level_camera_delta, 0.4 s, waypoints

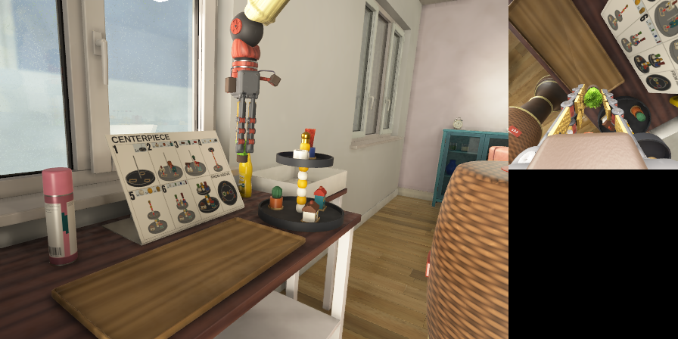R -28 87 801, -1 100 0, -33 0 94, 34. Base. Camera 361, 1 19 98, 100 -4 0

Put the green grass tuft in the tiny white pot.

R600451606500500500498
